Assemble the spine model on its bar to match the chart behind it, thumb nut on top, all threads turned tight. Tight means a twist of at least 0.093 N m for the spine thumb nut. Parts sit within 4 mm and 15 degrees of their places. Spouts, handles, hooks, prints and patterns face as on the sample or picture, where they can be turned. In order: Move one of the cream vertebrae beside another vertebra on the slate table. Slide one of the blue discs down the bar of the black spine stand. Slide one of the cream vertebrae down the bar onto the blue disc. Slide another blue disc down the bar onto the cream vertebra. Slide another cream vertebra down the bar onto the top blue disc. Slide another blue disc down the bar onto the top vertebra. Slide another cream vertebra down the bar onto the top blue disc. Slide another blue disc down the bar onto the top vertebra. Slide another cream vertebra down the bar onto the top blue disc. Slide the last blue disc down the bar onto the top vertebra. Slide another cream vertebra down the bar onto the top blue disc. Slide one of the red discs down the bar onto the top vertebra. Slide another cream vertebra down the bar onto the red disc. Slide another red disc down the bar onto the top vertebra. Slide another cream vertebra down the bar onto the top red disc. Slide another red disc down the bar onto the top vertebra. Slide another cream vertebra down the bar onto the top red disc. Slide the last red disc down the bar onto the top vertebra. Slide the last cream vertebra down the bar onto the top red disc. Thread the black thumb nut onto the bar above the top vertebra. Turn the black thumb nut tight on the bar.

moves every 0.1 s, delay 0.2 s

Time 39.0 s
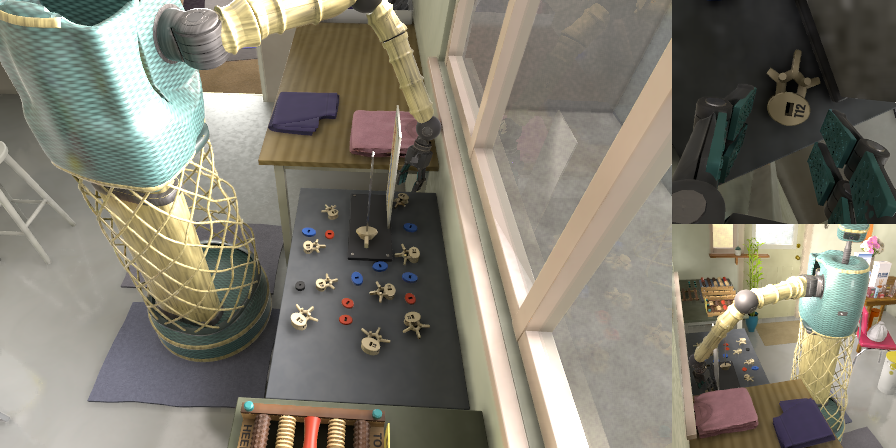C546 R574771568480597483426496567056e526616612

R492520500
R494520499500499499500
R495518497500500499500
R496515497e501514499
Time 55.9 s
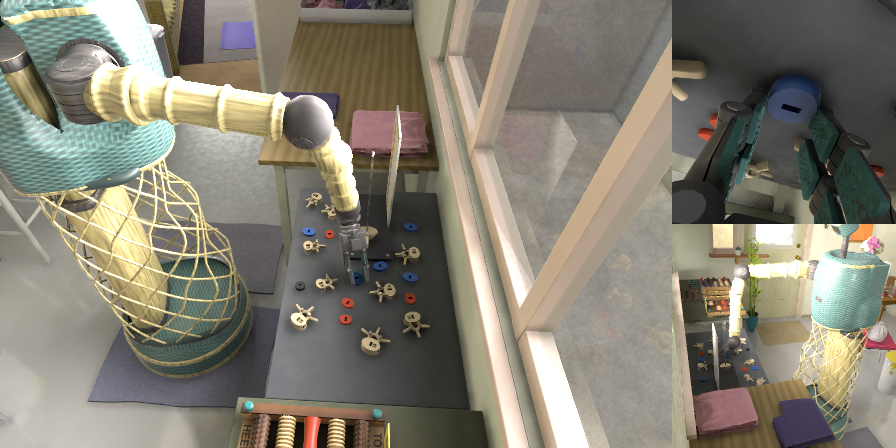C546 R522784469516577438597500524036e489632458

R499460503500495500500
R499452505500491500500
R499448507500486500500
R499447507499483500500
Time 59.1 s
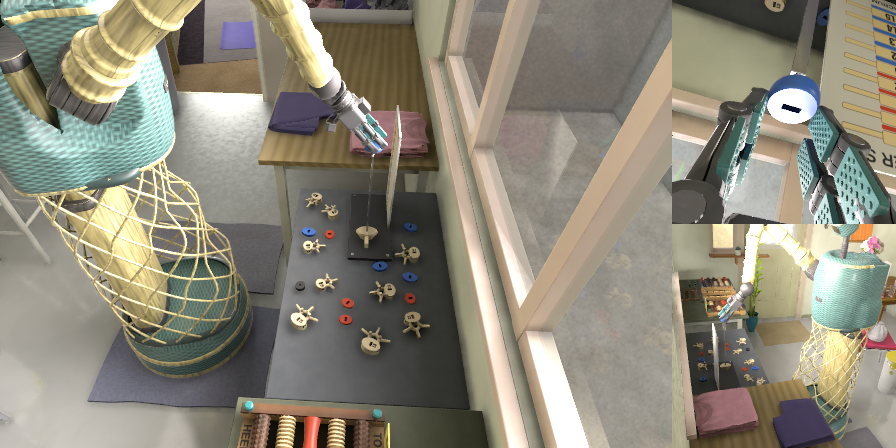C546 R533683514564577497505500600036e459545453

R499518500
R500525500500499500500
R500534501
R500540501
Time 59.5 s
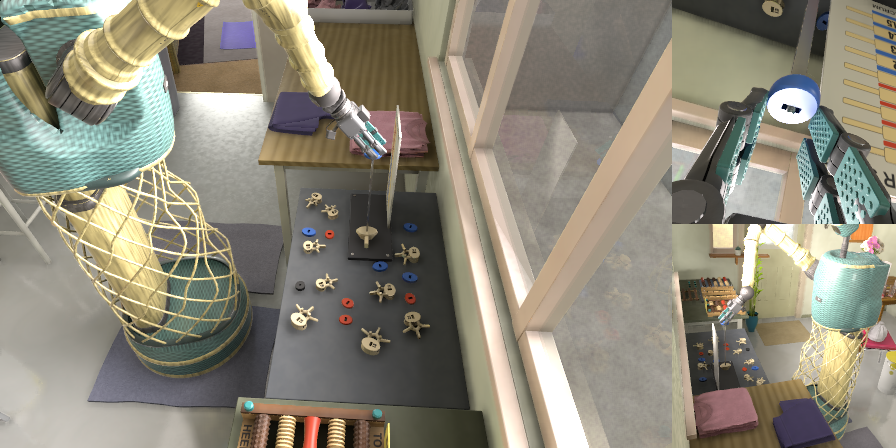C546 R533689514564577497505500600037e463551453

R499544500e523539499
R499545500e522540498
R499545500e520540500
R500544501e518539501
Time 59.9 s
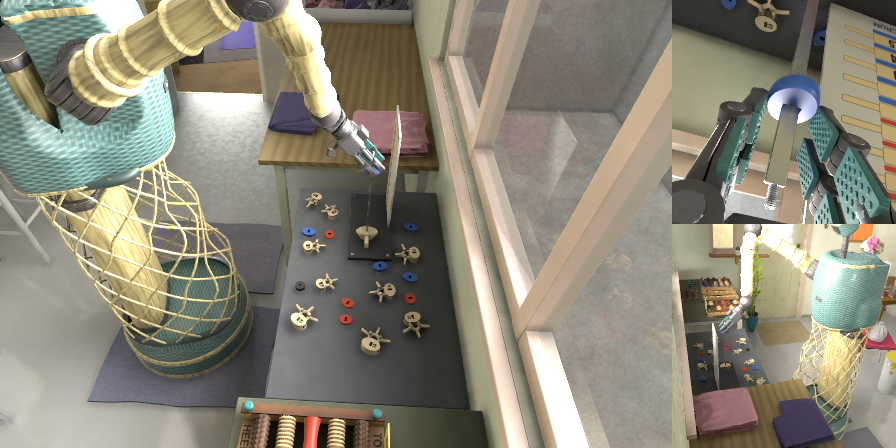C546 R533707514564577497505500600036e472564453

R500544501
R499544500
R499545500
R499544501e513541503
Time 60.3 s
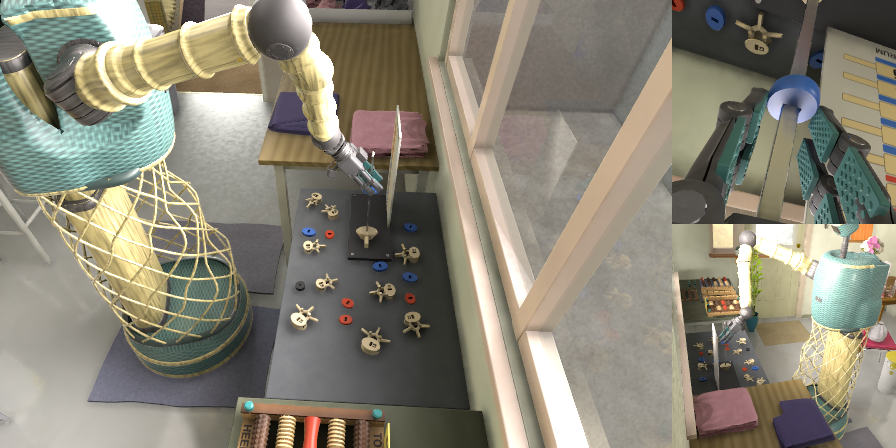C546 R533725514564577497505500600036e480581454

R499544501
R499543500
R499544501
R499543501
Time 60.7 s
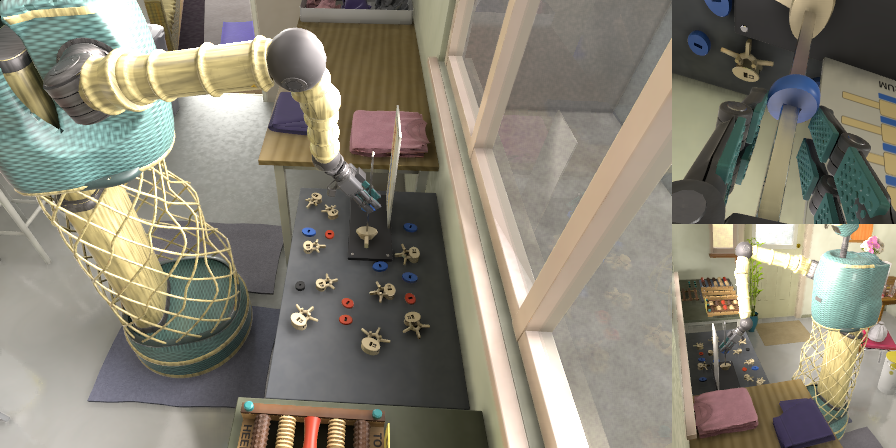C546 R533747514564577497505500600036e486598457

R499537501501500500500e504534501
R499529501e502529499
R499520501
R500511501
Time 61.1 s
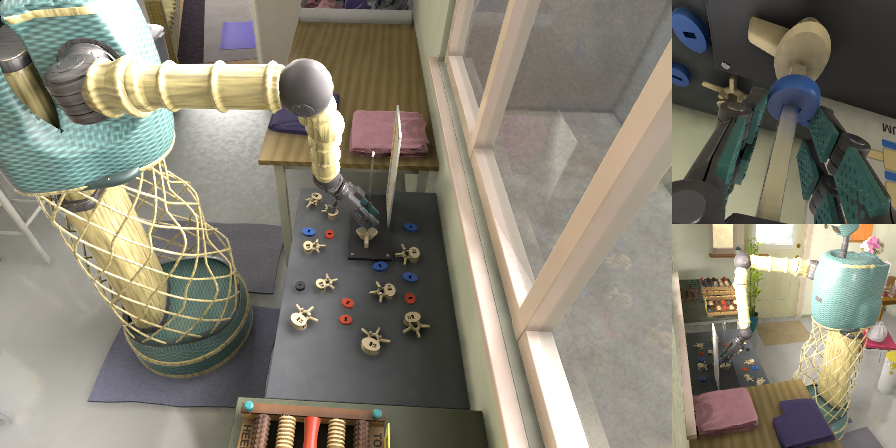C546 R533765514564577497505500600036e489615460

R500504501
hold
R499500501
hold
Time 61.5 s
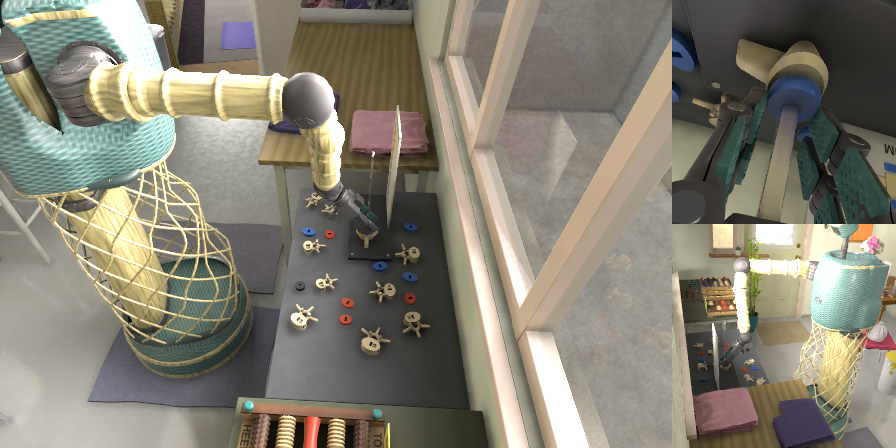C546 R533771514564577497505500600037e489620460

R499500501500500500515
hold
R500500501
hold
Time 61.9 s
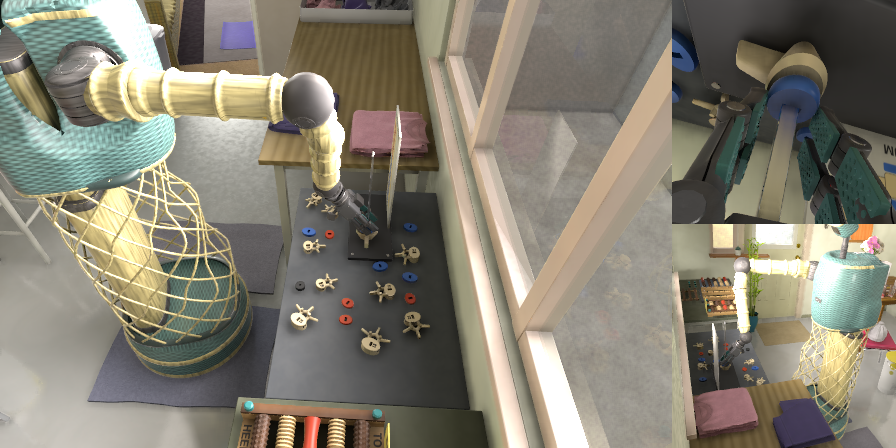C546 R533771515564577497505500600045e489620461

R498498500
R490488500
R481476501
R475468501
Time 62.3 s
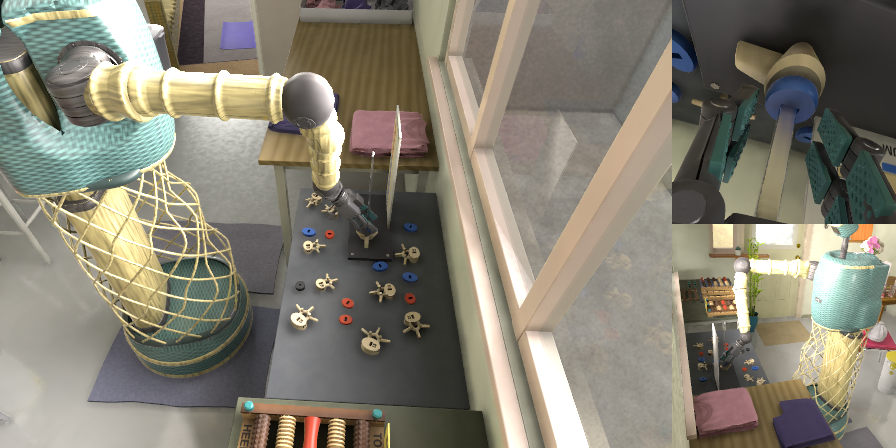C546 R532770515564577497505499600052e489620461

R472466499500501500540
R475471492500504500540e494477486
R479477484500508500540e494485484
R483483479499513500530
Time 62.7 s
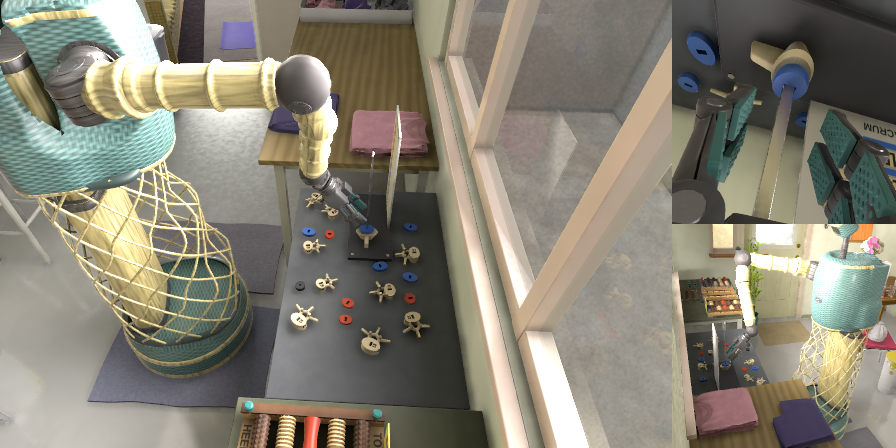C546 R521757514564577497506499600065e487610457

R487487478499517500500
R490492480500519500500
R493494480500520500500
R494495479500520500500
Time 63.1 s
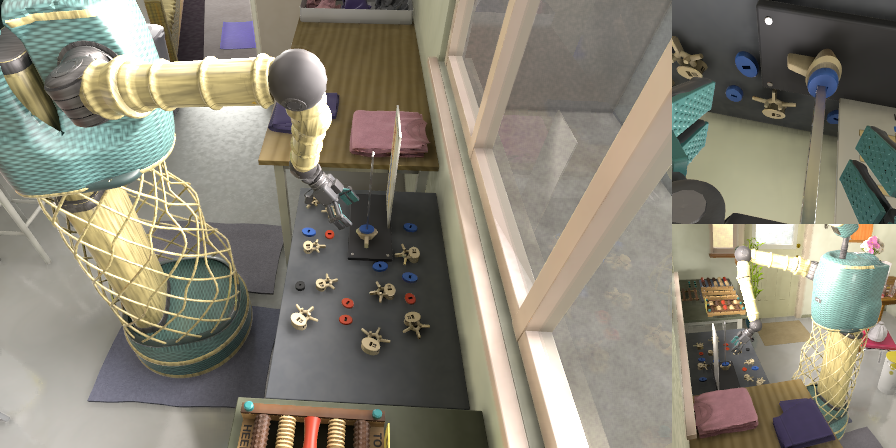C546 R515750506562577484526499597107e485604452

R495496479499519500500
R496496479499519500500e498503490
R497496480500520500500e498504489
R498498479500520500500
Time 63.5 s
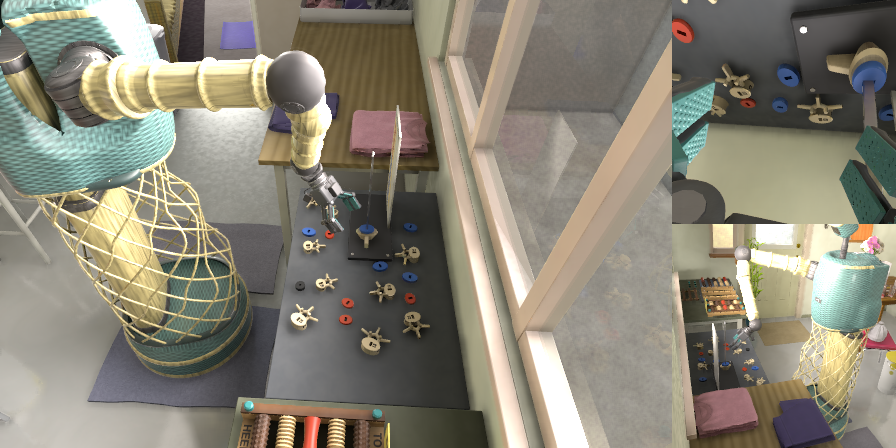C546 R512748498556577469549499587107e485604449

R498499479500519500500
R498499480500519500500
R499498480499519500500
R500500479499519500500
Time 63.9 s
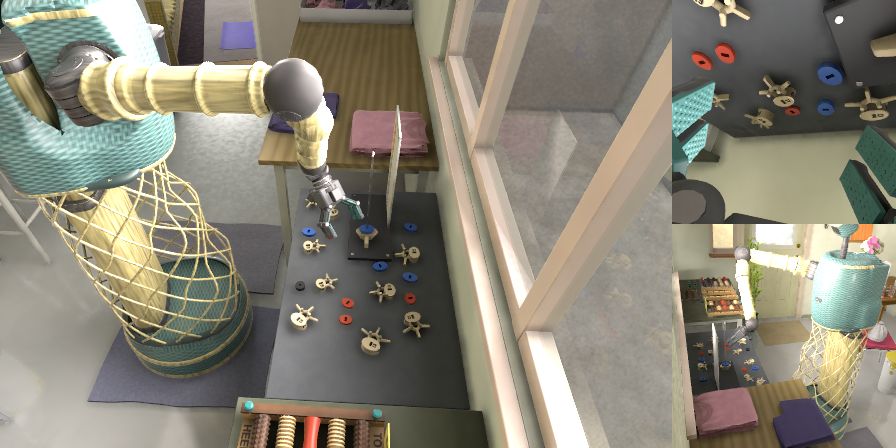C546 R511747488543577453575499567107e484606445

R500501479500520500500
R501500479500519500500
R502500480500519500500e496509485
R502501480500519500500e496508486
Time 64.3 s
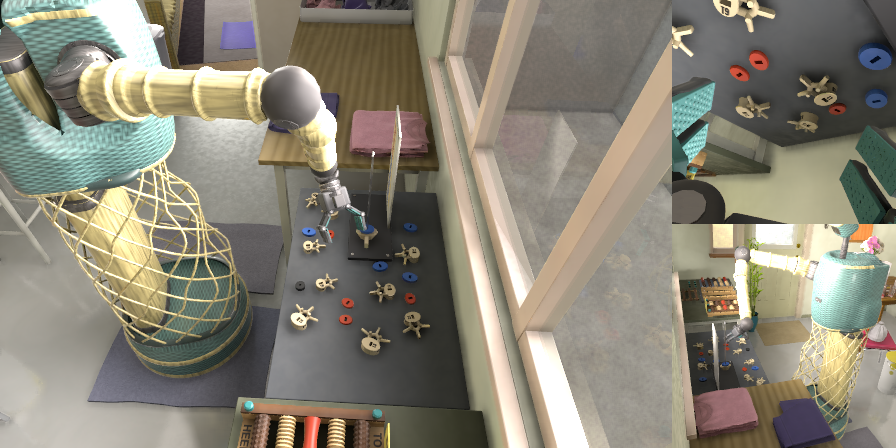C546 R511747480529577443589499545107e483607441

R503502480500519500500e497508489
R504502481500519500500
R504502481500519500500
R504503482500519500500
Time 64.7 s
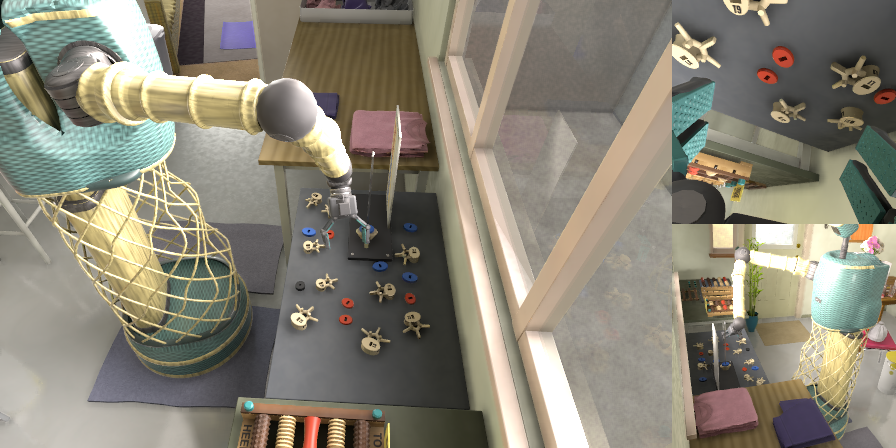C546 R512748471512577437598499518107e481610435

R504503482500519500500
R505504482500519500500
R506504482500519500500
R506504483500519500500
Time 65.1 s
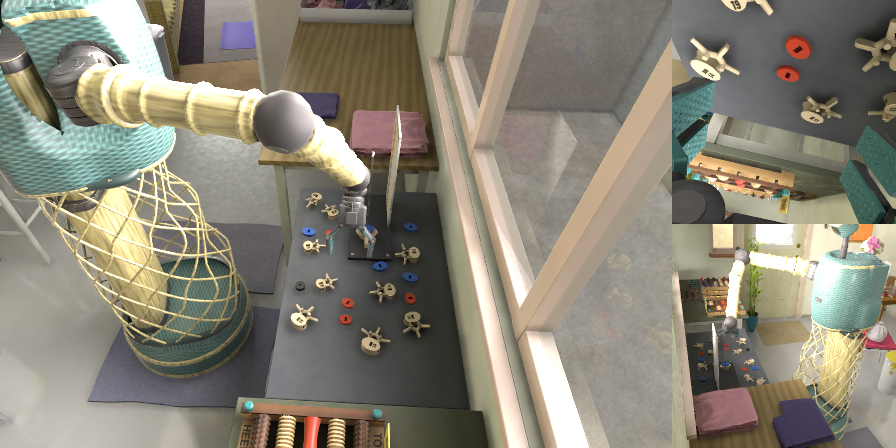C546 R514749463493577437599499489107e480614430

R506505483500519500500
R506505483500519500500
R507505484500519500500
R507506484500519500500
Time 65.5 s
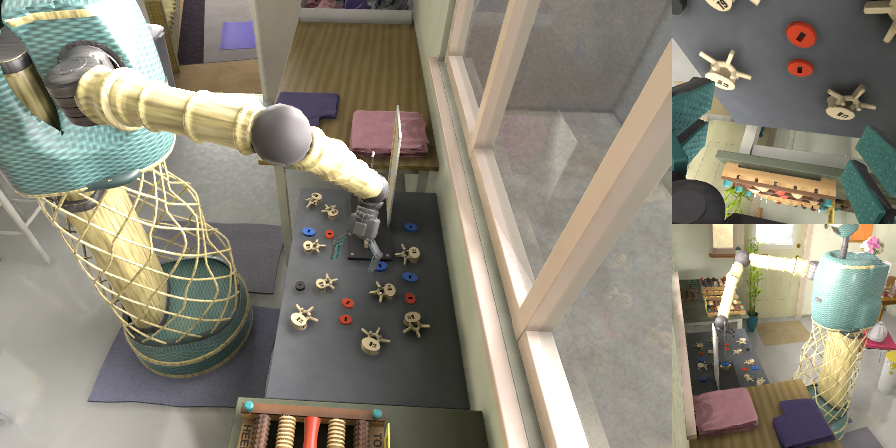C546 R517751455475577441592500461107e479619426

R507507484499519500500
R508506485500519500500
R507506485500519500500
R507507484500518500500
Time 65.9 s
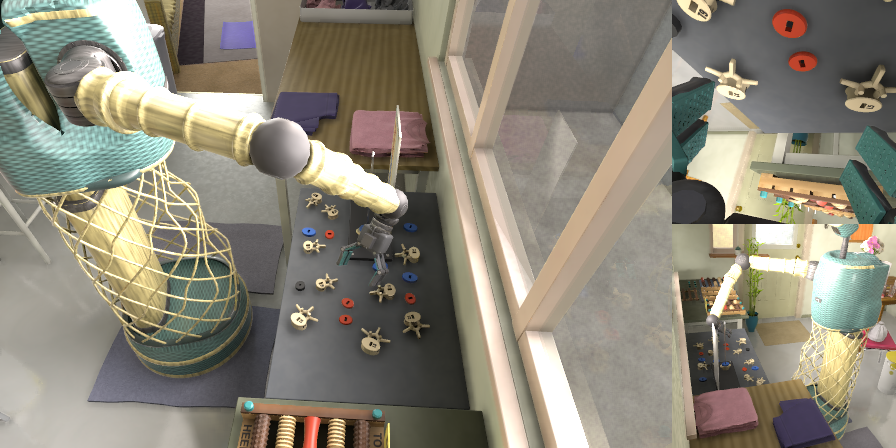C546 R521754447457577452574500433107e477625424

R507508484500519500500
R507507486500519499500
R507508486500519499500
R507508485500519500500
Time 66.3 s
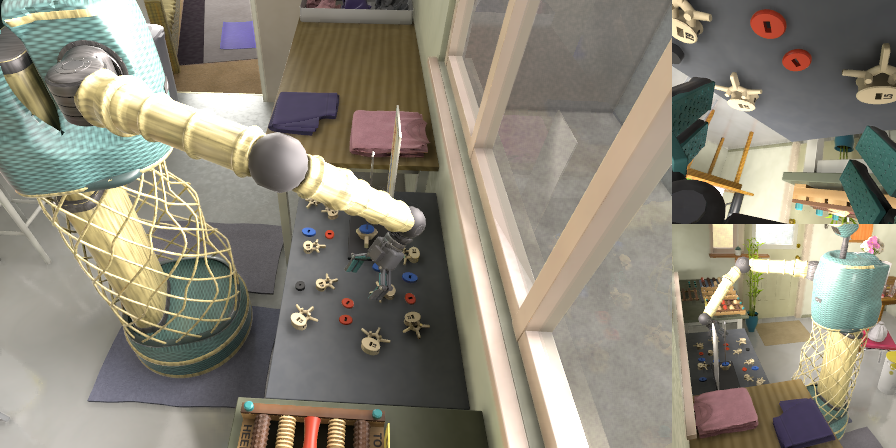C546 R524758440445577467552501414107e476631421

R507508485500519500500
R507508486500518500500
R507509486500519500500
R507509486500519500500
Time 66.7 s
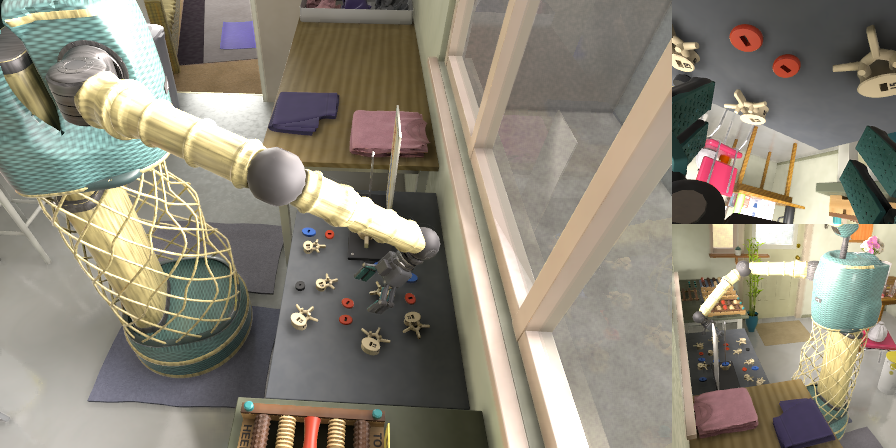C546 R528761434438577484525501403107e475638420

R507508485500519499500
R507509485500519499500
R506509486500519500500
R507509486500519500500
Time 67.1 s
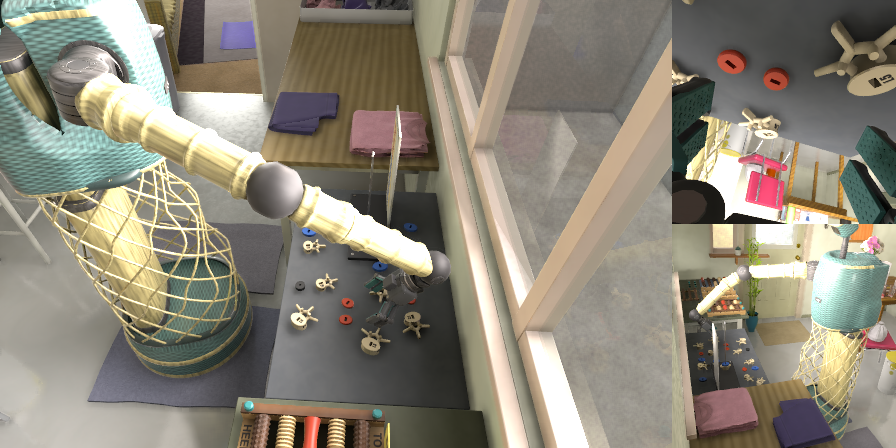C546 R531765427436577503496501400107e473647419

R508510485500518500500
R508512481499518500500
R509513480499516500500
R508512481500511499500
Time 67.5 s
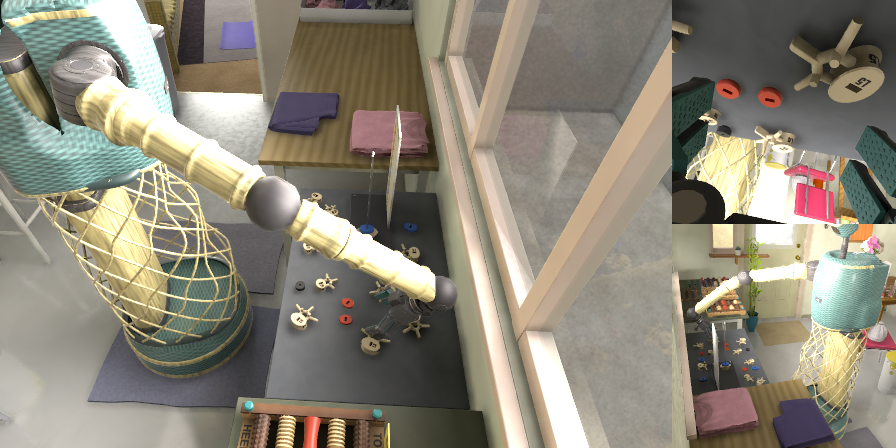C546 R535770420439576521469501405107e471656419

R507511485500506499500
R505507489500503500500
Re499524521
R499501501
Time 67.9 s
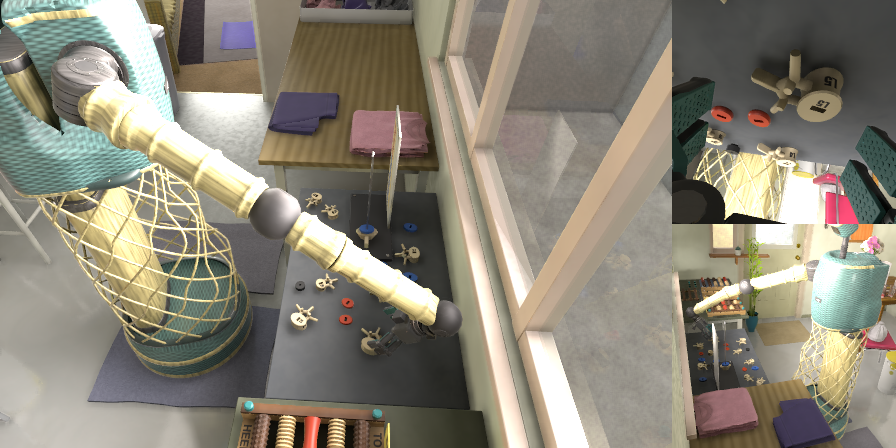C546 R538774412443577530455501411107e470671427

hold
hold
R501499501
R500500502
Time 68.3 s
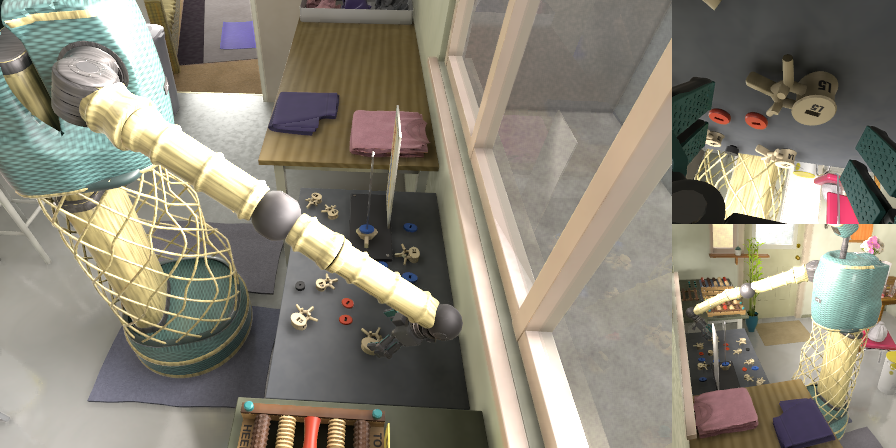C546 R538775411443576530454501411107e470678431

R495507503
R489514504
R487518506
R487517507
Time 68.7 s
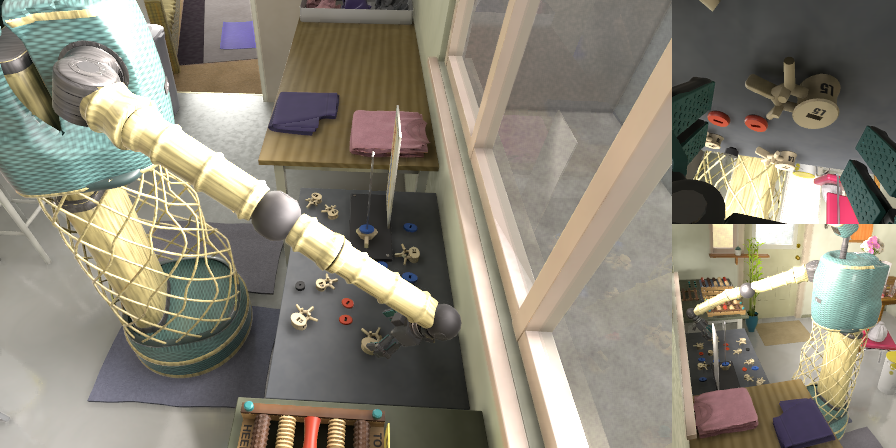C546 R537778412443576530454501411107e470677431

R489514507
R491510505
R495505503
hold
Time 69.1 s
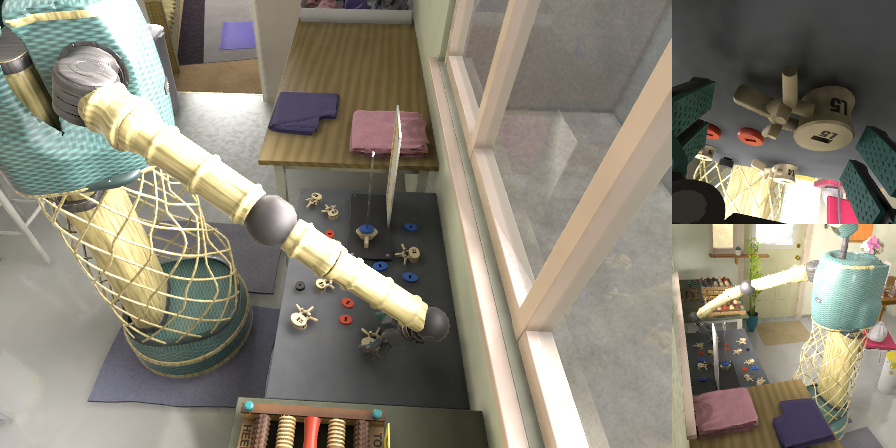C546 R532785415443576530455501411107e468675424

R500500501
R500500501499500499475
hold
R499499500500500500500
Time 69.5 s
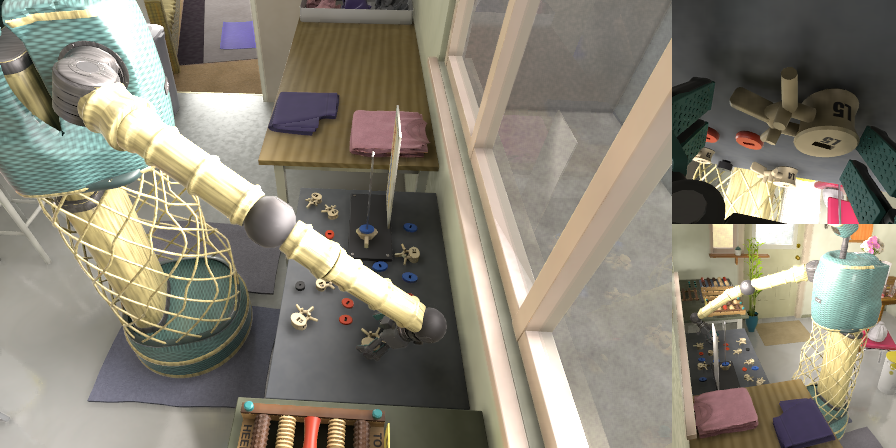C546 R531786415443576530454501411107e467674423

hold
hold
hold
R499500501500500500495
hold
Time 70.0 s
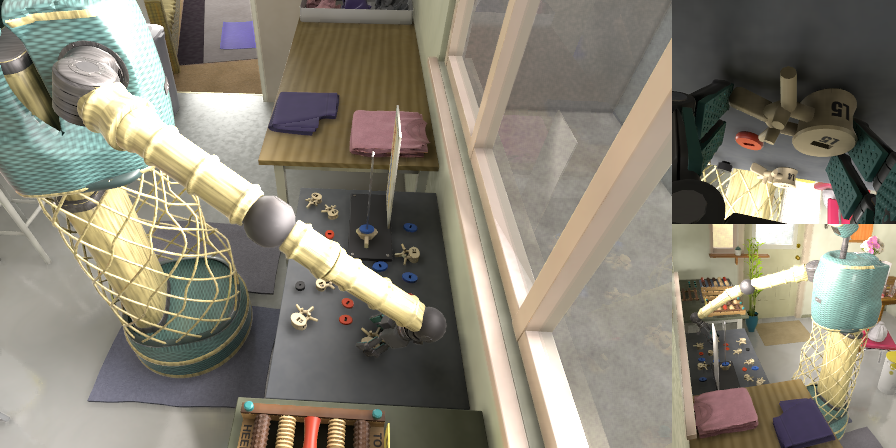C546 R531786415443577530454500411086e467673422

hold
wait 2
R499488503
R499475505500498500500
R501464507500493500500
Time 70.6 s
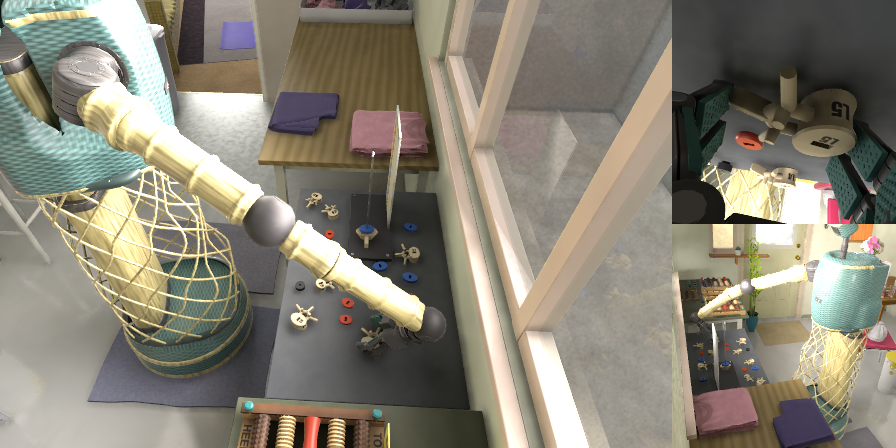C546 R531786415443577529454500411086e467673422

R500462511500487500500
R500466513500483500500
R500471512500482501500e508471502
R500475511500481501500
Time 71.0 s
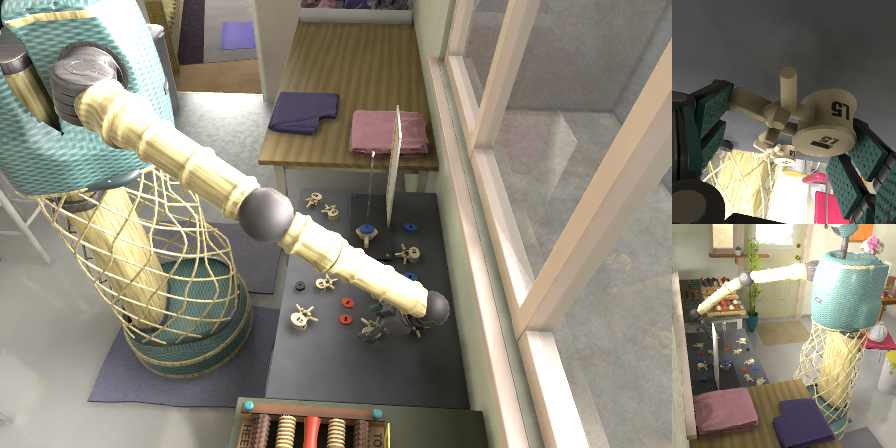C546 R531773418441577523464501407086e468658414

R501477510500481501500
R500478511500481500500
R500478511500481500500
R500477511500481500500
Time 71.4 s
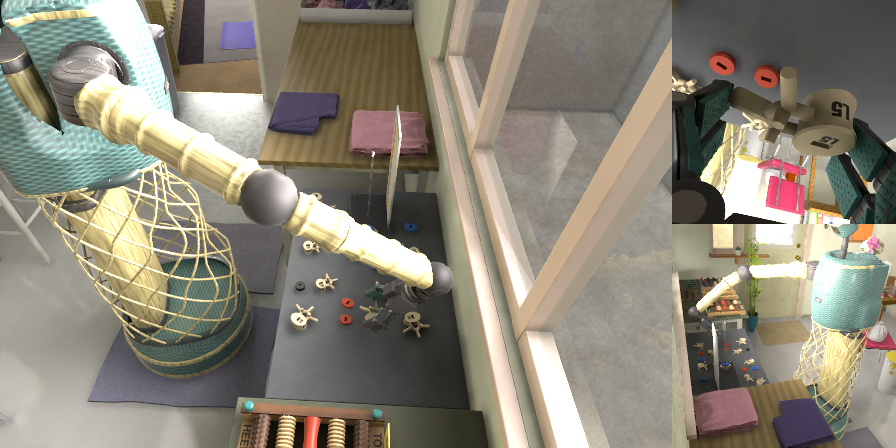C546 R531763423436577506491501400086e471647415

R500478511500481501500
R501478512499481500500
R500479512499482500500
R500479513500481500500
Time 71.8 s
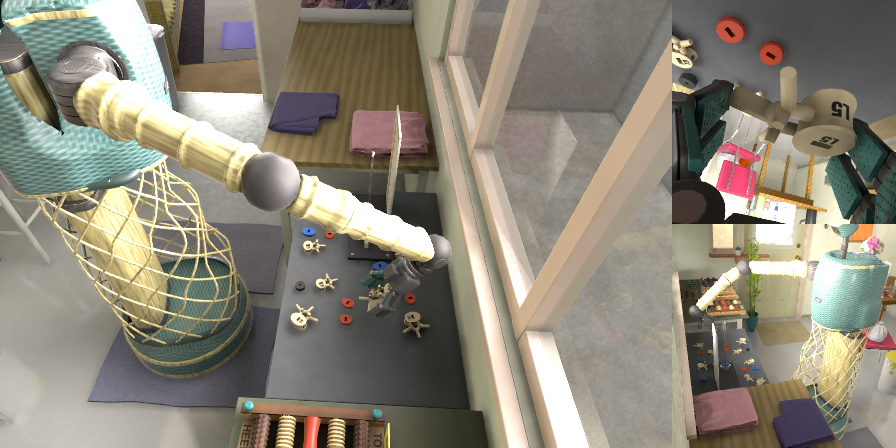C546 R531754427437577488520501402086e473637416

R500479513500481501500
R500479513500481501500
R501479513500482500500
R501479513500482500500
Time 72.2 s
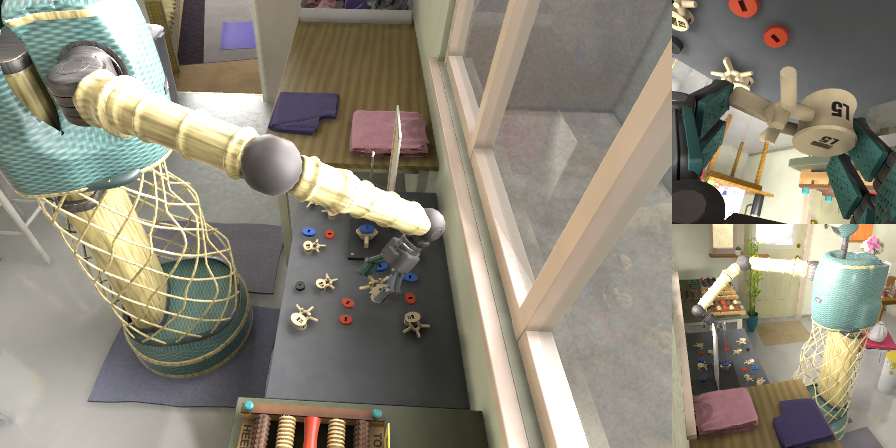C546 R531745432443577470547500412086e474628417

R500480513500481500500
R500480514500481500500
R500480514500481500500
R500480514499482500500
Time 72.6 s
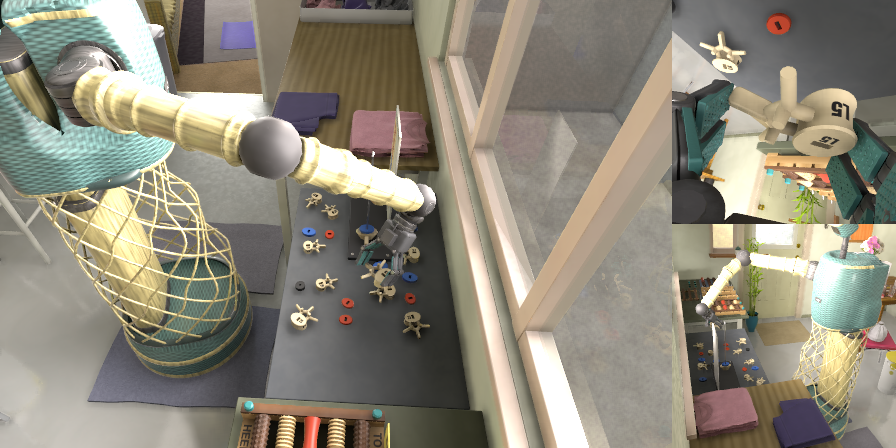C546 R531737438454577455570500429086e474619418

R500480514499482501500
R501480515500481501500
R501480515500481500500
R500480515500482500500
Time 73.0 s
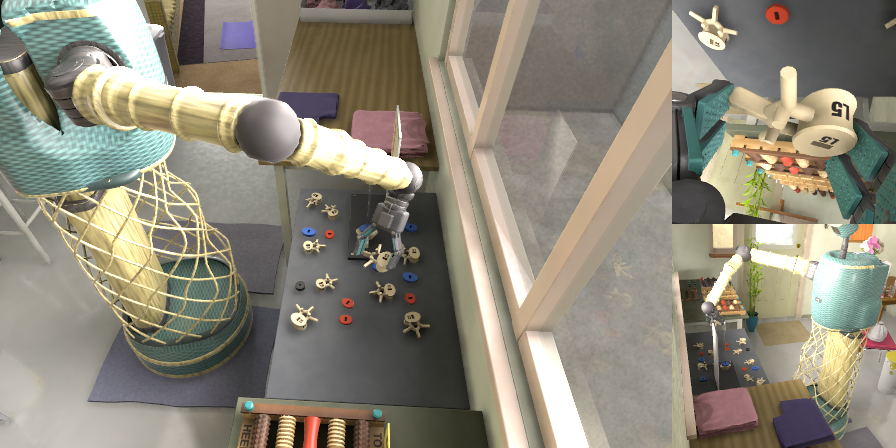C546 R531728444469577444587500451086e474610419

R500480515500482500500
R500481515500481500500
R501481516500481500500
R501481516500482500500
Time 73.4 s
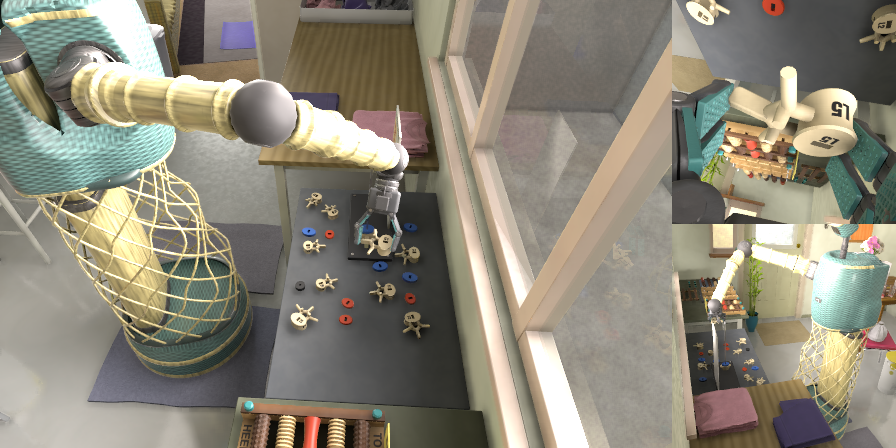C546 R532720450485577438597500478086e473602419

R500481516500482500500
R500481517500481500500
R500482517500481500500e493487495
R500482517500481500500
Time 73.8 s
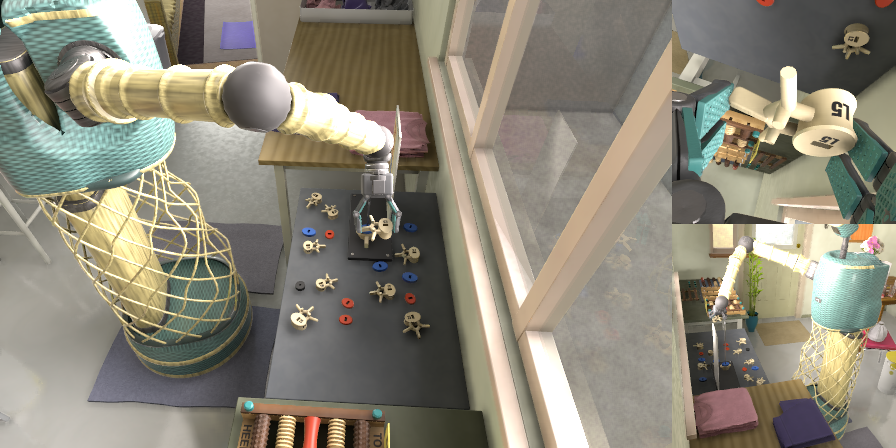C546 R532712456504577436600500506086e470594419

R500482516500482500500
R500482517500481500500
R500482518500481500500
R500482518500481500500
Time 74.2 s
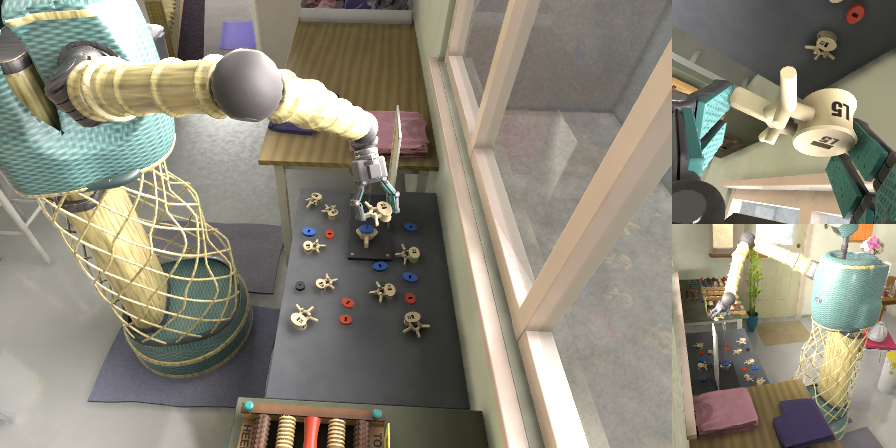C546 R532705463520577439595500531086e467588418

R500483518500482500500
R500484518500482500500
R500484519500481500500
R501483520501481500500e490492491
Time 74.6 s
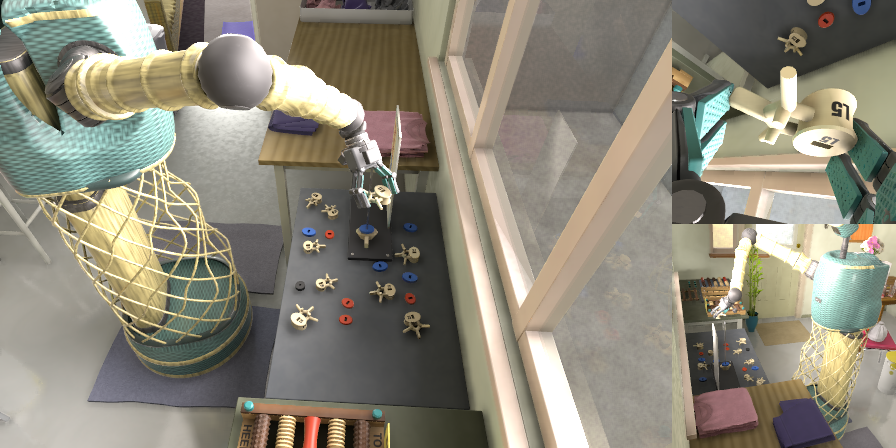C546 R532697471538577448580500559086e464582416

R500484520501481500500e490494490
R500485520500481500500e490493491
R500486521500481500500e491493492
R501486522500481500500
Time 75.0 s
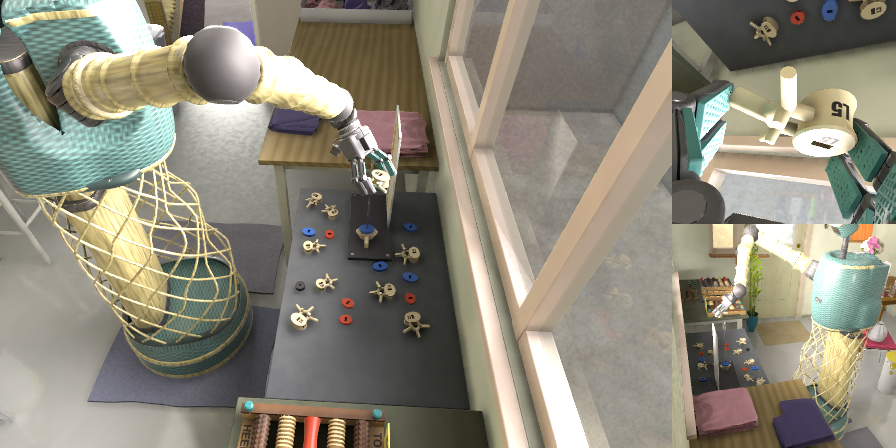C546 R533691478550577460563500577086e460578413

R501487522500481500500
R500488523501481500500
R501488526501482500500
R501490531500483500500e500497502
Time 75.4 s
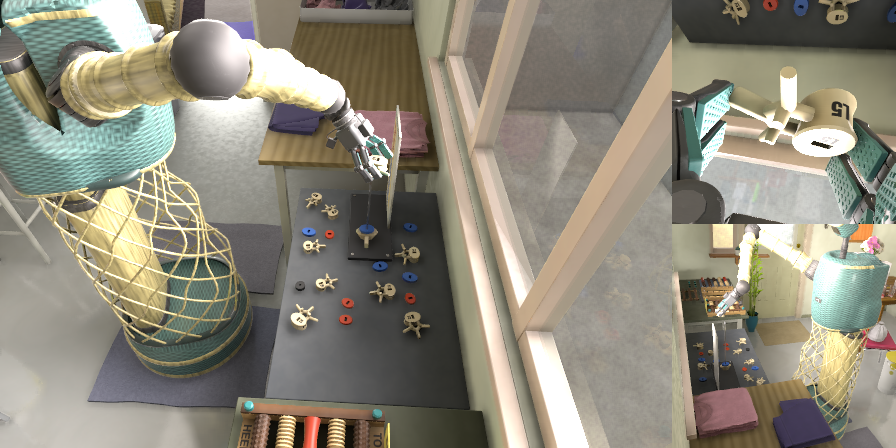C546 R533685487559577475539500592086e457575411

R501492534500485500500e504497507
R501495532501489500500
R501497526501494500500
R500499515
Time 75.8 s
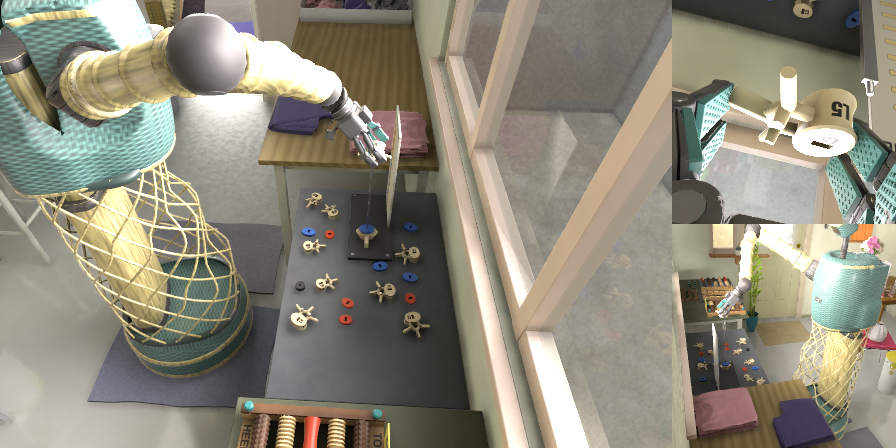C546 R533681501564577493511500599086e457573412

R500499505
hold
hold
R499508501500498500500
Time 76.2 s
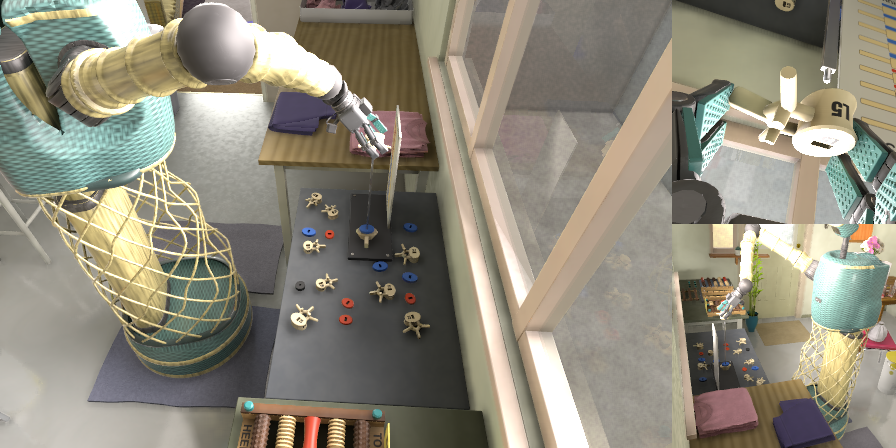C546 R534680508564577497505499600086e459571416

R498517502
R499518501499498500500
R499514500
R499512500
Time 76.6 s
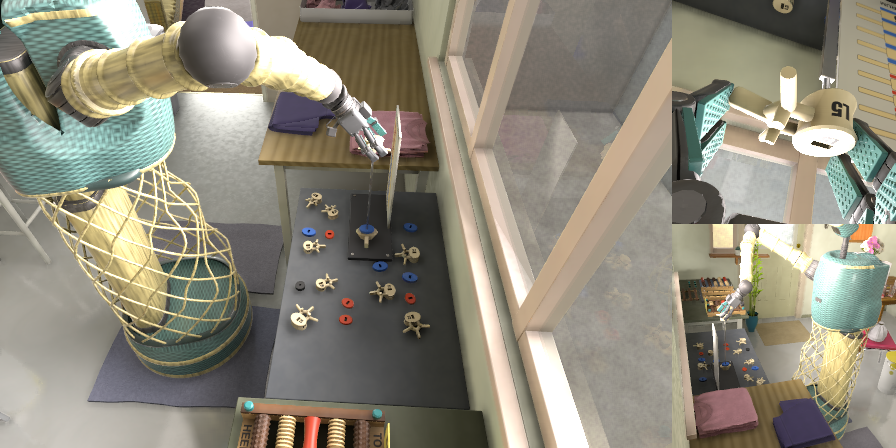C546 R533684508564577498504499600086e460573416

R499512500e504510498
R500517501
R500523500
R500532500
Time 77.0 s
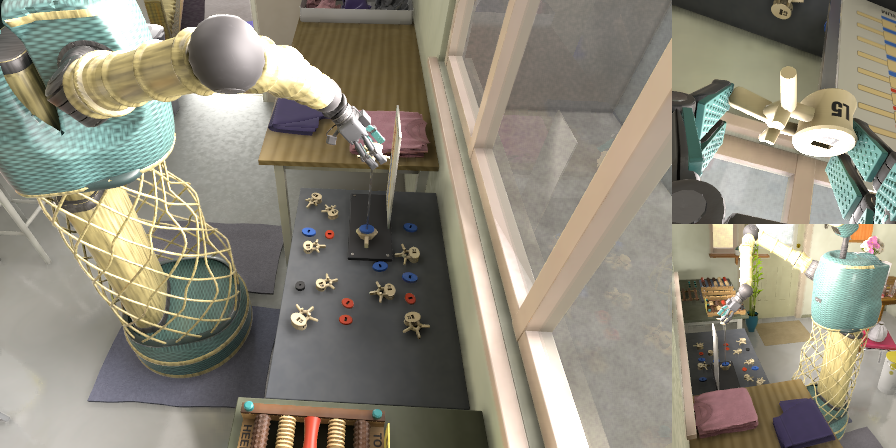C546 R533690508564577498502500600086e462577417

R499539501e514525505
R499542501e515530505
R499542500501500500500e514530507
R500543500e513529507
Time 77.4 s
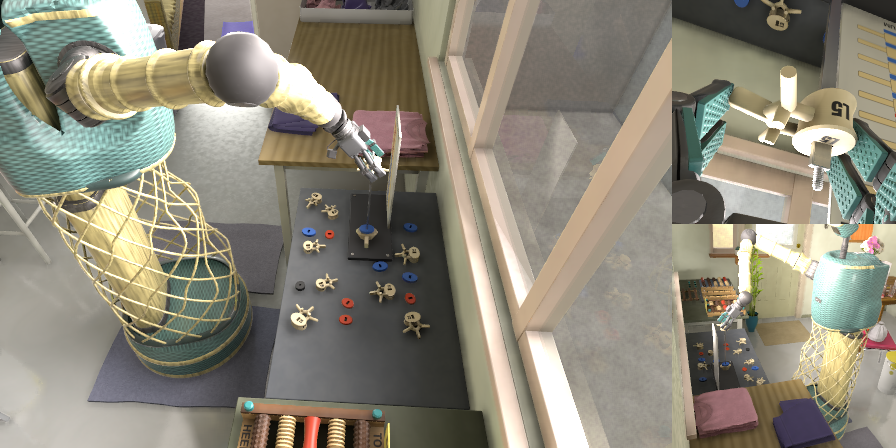C546 R533703508564577498503500600086e467585420

R499543500e512530507
R499542501e512530509
R499542501e511531508
R499542500e510531508
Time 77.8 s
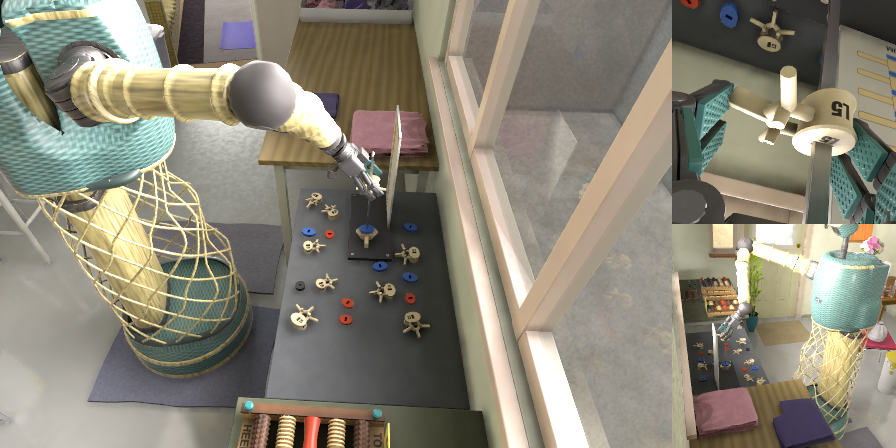C546 R534722508564577498503500600086e473598423

R499543500e510532511
R499543501e509533511
R499542501e508532511
R499542500e506532508
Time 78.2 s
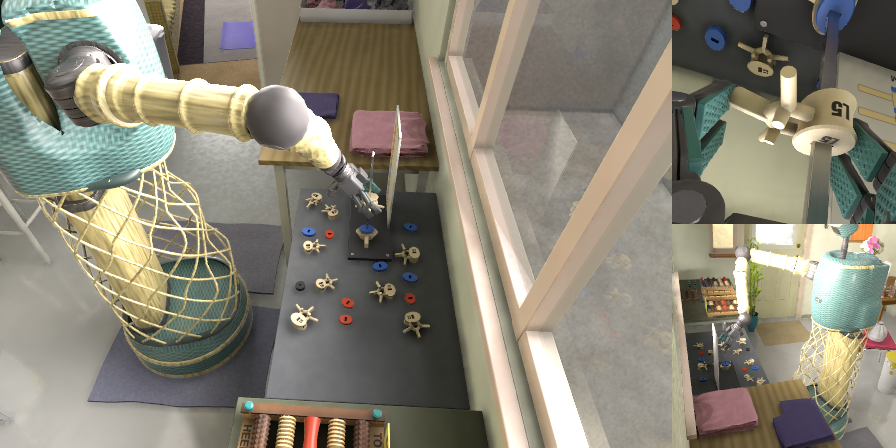C546 R534741508564577498503500600086e478611427

R499541500e506532511
R499536501
R499527501e502522506
R499517501e501517504
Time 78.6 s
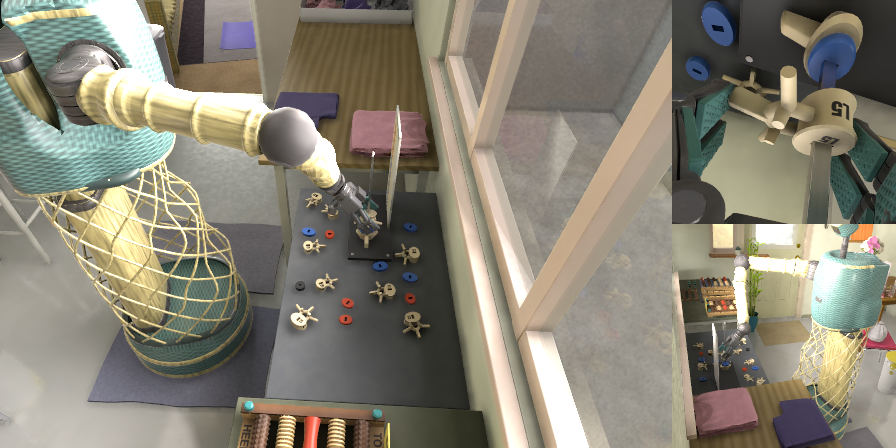C546 R534760508564577498503500600086e481625432

R499510500
R500504500
hold
hold
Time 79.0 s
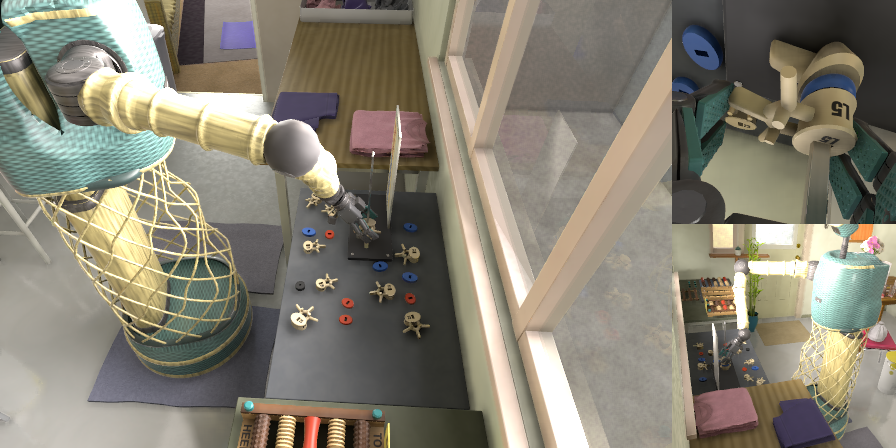C546 R534769508564577498503500600086e482632434

R499500501500500500515
hold
hold
hold
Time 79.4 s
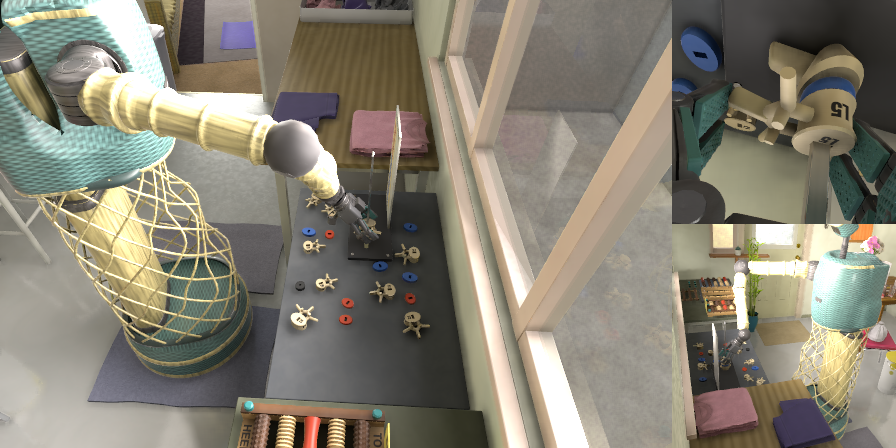C546 R534769508564577499503499600095e482632434

R499498500
R492489500
R483479501
R477471501
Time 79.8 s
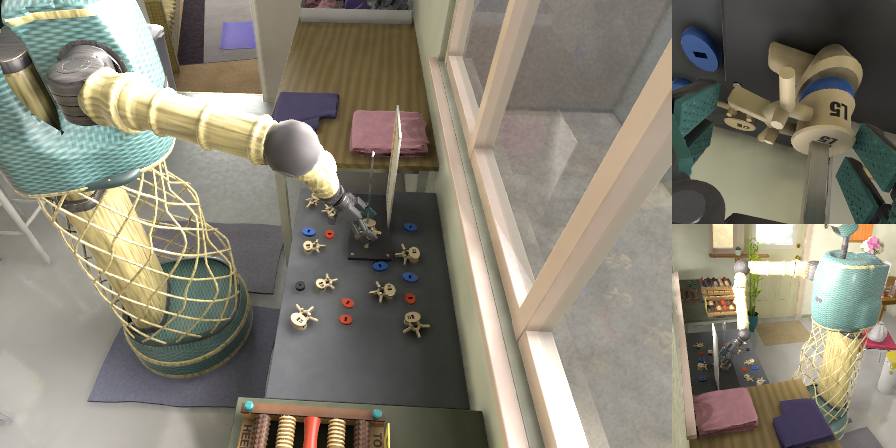C546 R533769508564577499503499600101e482632434

R474469499e493481484
R477473494e492483483
R481481487500501500460e490488479
R487489477500501500460e488490476
